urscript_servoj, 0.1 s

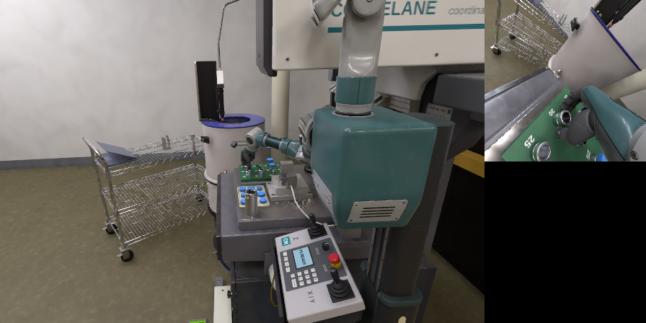R joints -23 55 49 63 33 -59 28, 236 -811 51, -5 -3 -100, 29 -96 1, 33, tips 15 22 125, 24 71 126, 6 71 125, -10 40 62, -21 39 57. Torso joints 789. Base. Camera 293 559 610, -2 -93 -36, -100 3 -3
servoj([-0.3996, 0.9637, 0.8533, 1.1042, 0.5711, -1.0351, 0.4888])
rq_move(167)
set_thumb([0.015, 0.022, 0.125])
set_index([0.024, 0.071, 0.126])
set_middle([0.006, 0.071, 0.125])
set_ring([-0.010, 0.040, 0.062])
set_little([-0.021, 0.039, 0.057])
set_torso([0.789])
set_base([0.000, 0.000, 0.0000])

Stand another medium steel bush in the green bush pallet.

servoj([-0.4363, 0.9681, 0.9102, 1.1548, 0.5794, -1.0859, 0.4833])
rq_move(166)
set_index([0.024, 0.070, 0.126])
set_ring([-0.010, 0.041, 0.065])
set_little([-0.021, 0.039, 0.059])
set_base([0.000, 0.000, -0.0002])
